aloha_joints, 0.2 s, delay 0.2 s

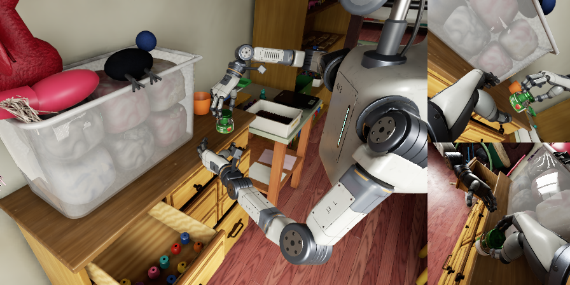R joints -20 75 25 108 98 -68 -39, 373 -336 277, 1 -3 -100, 68 73 -2, 46, tips 14 16 124, 25 77 125, 6 78 125, -10 43 56, -22 42 50. L joints 26 11 -68 80 19 8 98, 388 -208 225, -16 -99 -3, -99 16 0, 82, tips 15 1 125, 21 -95 126, 4 -95 125, -12 -96 122, -28 -96 106. Torso joints 632. Camera 345 601 771, 6 -83 -56, -100 -7 0
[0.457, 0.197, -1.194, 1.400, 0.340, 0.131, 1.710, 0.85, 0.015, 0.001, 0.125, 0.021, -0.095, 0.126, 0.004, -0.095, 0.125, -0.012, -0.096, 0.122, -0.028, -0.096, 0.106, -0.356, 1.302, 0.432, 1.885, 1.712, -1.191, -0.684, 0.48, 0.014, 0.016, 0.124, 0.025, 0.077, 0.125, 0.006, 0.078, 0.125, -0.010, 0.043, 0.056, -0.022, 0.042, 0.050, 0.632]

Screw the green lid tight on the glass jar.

[0.426, 0.100, -1.175, 1.316, 0.321, 0.145, 1.670, 0.86, 0.015, 0.002, 0.124, 0.021, -0.096, 0.125, 0.004, -0.095, 0.125, -0.012, -0.096, 0.122, -0.028, -0.097, 0.106, -0.297, 1.666, 0.106, 1.787, 2.182, -1.021, -1.149, 0.33, 0.020, 0.062, 0.107, 0.022, 0.055, 0.120, 0.006, 0.055, 0.118, -0.011, 0.042, 0.057, -0.022, 0.042, 0.050, 0.633]
